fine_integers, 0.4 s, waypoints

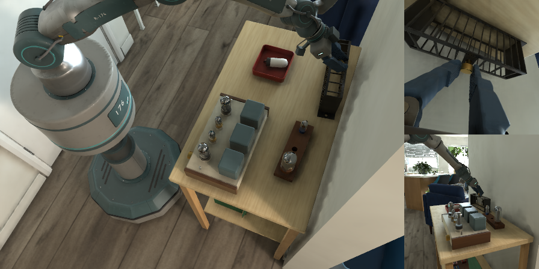R 868 243 120, 66 2 -75, -4 100 0, 23. Camera 687 -519 1038, -20 41 -89, 97 22 -11
86824,24348,12041,-492,24195,159,2283

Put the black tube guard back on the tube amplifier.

86836,24366,13152,-497,24193,145,29
